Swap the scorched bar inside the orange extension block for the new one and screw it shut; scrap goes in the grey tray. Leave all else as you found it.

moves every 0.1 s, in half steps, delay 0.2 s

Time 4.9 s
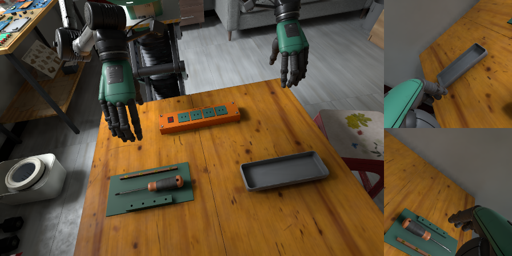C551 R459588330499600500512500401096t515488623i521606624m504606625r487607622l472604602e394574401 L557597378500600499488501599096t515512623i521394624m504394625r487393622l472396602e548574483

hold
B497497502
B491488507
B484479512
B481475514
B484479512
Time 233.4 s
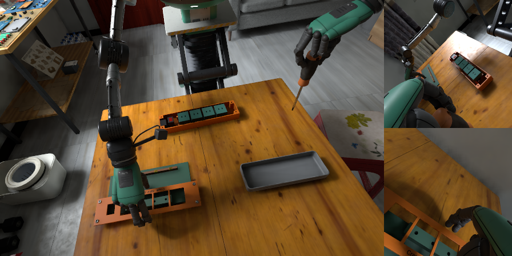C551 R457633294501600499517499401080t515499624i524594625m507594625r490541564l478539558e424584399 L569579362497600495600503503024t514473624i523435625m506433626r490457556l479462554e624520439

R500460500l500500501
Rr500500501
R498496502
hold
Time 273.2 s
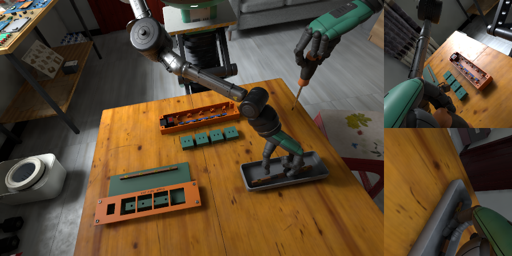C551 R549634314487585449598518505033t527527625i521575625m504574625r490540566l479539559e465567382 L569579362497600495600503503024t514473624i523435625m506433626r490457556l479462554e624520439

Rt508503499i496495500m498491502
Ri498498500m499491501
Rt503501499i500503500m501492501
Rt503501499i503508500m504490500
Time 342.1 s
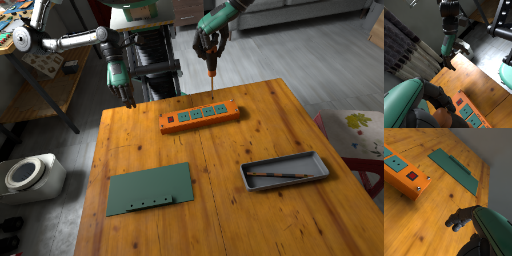C551 R429623391500600500521500402082t515498624i524595625m506595625r490540566l479539560e338579429 L506579381497600495600503503024t514473624i523435625m506433626r490457556l479462554e561520457

R518506466511494468500t500498500 L471498491500446500500
R521506465510494465500 L464498488501434498500
R521506465510492465500 L460496486500426500500
R521506465509492467500 L459496484498422499500e501488509
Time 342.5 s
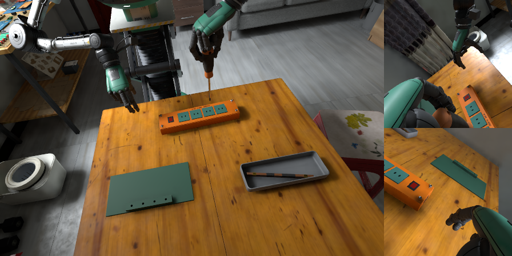C551 R433624385519598507525502403088t515495624i524598625m507598625r490540566l479539560e334576430 L501578379499600495593502536024t514473624i523435625m506433626r490457556l479462554e562521461

R519506464511494468500 L459496484498424499500e497482497
R521506465510494470500 L461496484498426499500e496488479
R520508467511494468500 L462500482498424499500e492498462
R521506465510494465500e501492487 L461498480498420499500e483490441
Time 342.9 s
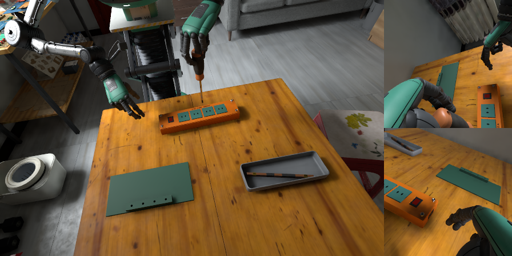C551 R439626378541590517532503405088t515495624i524598625m507598625r490540566l479539560e333574429 L492578375502600495557503582024t514473624i523435625m506433626r490457556l479462554e561518461

R521508463510494465500 L459498479499418497500
R522506461510494465500 L459494479499418497500
R521510465512494466500 L461498480499418497500
R519508463511494468500 L463498479499420497500e432470395
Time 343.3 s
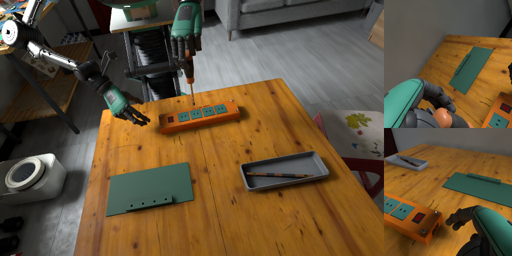C551 R443627372558578525536503407088t515495624i524598625m507598625r490540566l479539560e334573425 L485578372504600497511503599024t514473624i523435625m506433626r490457556l479462554e556515446

R519510463508494469500e526502474 L464500477499422497500e420474399
R519510464508496471500e535526493 L465500479499422497500e411482406
R516508472508498475500e536536508 L463500481501422498500e403484414
R508504486504498484500e521526506 L464500481501420498500e400490423
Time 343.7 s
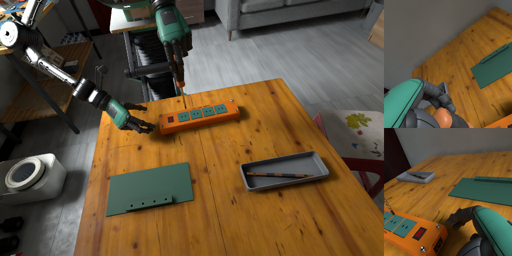C551 R448629365572562533541501409088t515495624i524598625m507598625r490540566l479539560e339573420 L478578367505600499457503590024t514473624i523435625m506433626r490457556l479462554e541510426

Re507508503 L463498479501418498500e400500434
L463500481501418498500e398498444
L464500481501418498500e390474458
L466500482501418498500e391480467
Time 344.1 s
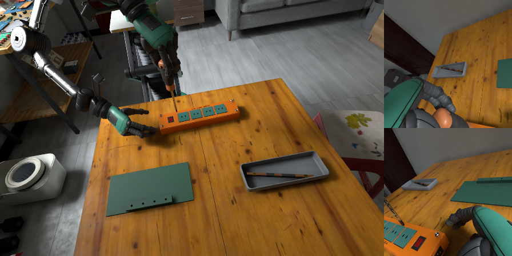C551 R449629364575556535542500409088t515495624i524598625m507598625r490540566l479539560e342577421 L471578363505600503415503553024t514473624i523435625m506433626r490457556l479462554e521509412

L467496480499418497500e405500474
L466502482500422500500e419526476
L472506484500430500500e428526482
L478516489500448500500e444522488
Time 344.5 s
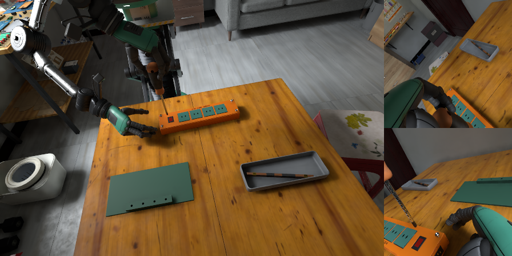C551 R449629364575556535542500409088t515495624i524598625m507598625r490540566l479539560e342576421 L464578360503600505400503498024t514473624i523435625m506433626r490457556l479462554e501509406

L488520493500468500500e464520492
L494514498500486500500e484510498
L500504500
hold
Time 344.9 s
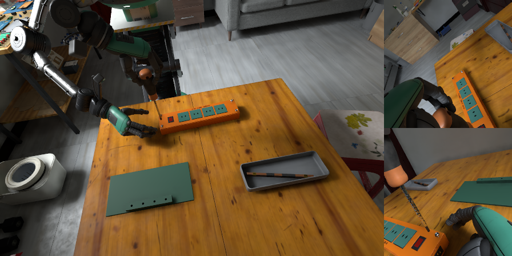C551 R449629364575556535542500409088t515495624i524598625m507598625r490540566l479539560e342576421 L460582358502600506404504471024t514473624i523435625m506433626r490457556l479462554e493513405

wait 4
R499500502
hold
hold
hold
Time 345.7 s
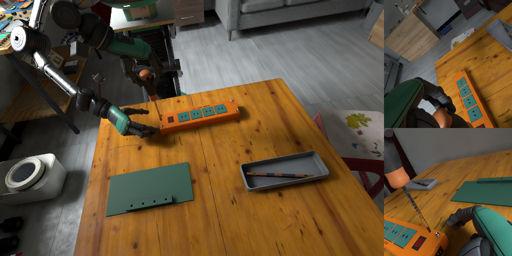C551 R449629364575556535542500409088t515495624i524598625m507598625r490540566l479539560e342577422 L460582358502600506404503472024t514473624i523435625m506433626r490457556l479462554e493512405

R509506504
R521512506
R529514508502498501500
R528514505
R527516507
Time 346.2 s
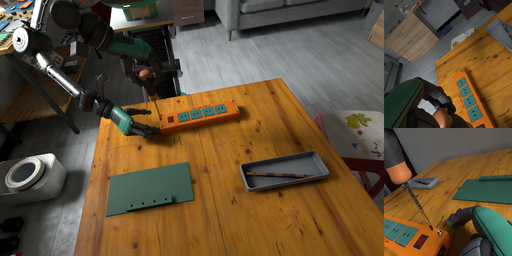C551 R453631365575556535542500409088t515495624i524598625m507598625r490540566l479539560e344578421 L460582358502600506404503472024t514473624i523435625m506433626r490457556l479462554e493512405

R527516509
R526514506502500501500
R526512506502498501500
R516510504
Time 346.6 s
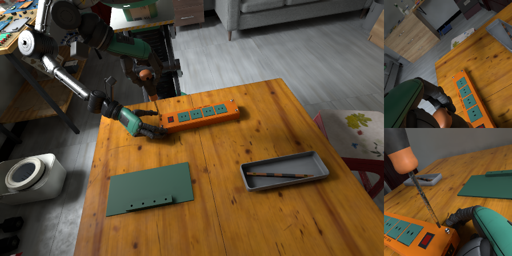C551 R459634366575555537543501410088t515495624i524598625m507598625r490540566l479539560e349580420 L460582358502600506404503472024t514473624i523435625m506433626r490457556l479462554e493512405

R507504503
R500500500
hold
Rt500504500i500497500m500497500
Rt500506500i500495500m500495500
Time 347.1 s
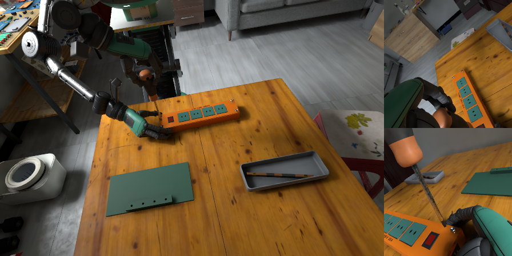C551 R461635367574556537544502410086t515496624i524597625m506598625r490540566l479539560e351581419 L460582358502600506404503472024t514473624i523435625m506433626r490457556l479462554e493512405

Ri500495500m500495500
Rt500505500i500495500m500495500
Rt500505500i500499500m500495500
Rt500505500m500495500
Rt500505500m500499500
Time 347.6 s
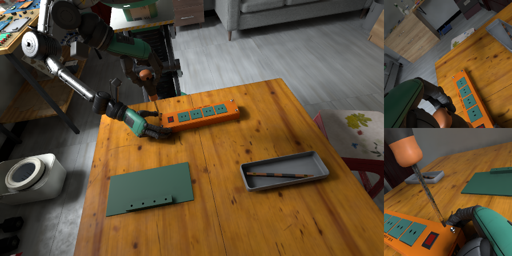C551 R461635367574556537544502410074t515503624i524593625m506591625r490540566l479539560e351581419 L461582358502600506404503472024t514473624i523435625m506433626r490457556l479462554e493512405

Rt500505500i500496500m500497500
Rt501516500i499490501m500492500r500501498l500501498
Rt501527498i499485501m500486499r500500497l501500497
Rt501529497i499484500m500484498l501501497
Rt501530496i499483500r500500497l501501497
Rm499484498r500500497
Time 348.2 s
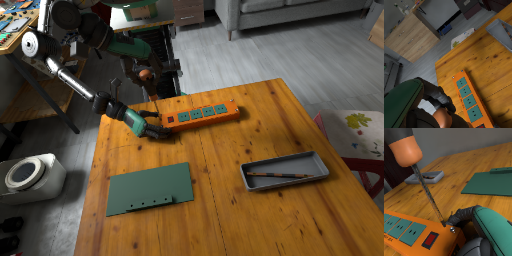C551 R460635367575556537543501410068t515507625i524591625m507590625r490540563l479540556e351581419 L460582358502600506404503472024t514473624i523435625m506433626r490457556l479462554e493512405

Rr500500497l500500498
Rr500500497l500500498
hold
Rr499501497l500501498 L499504497498498499500
L500510496497498501500e501514496
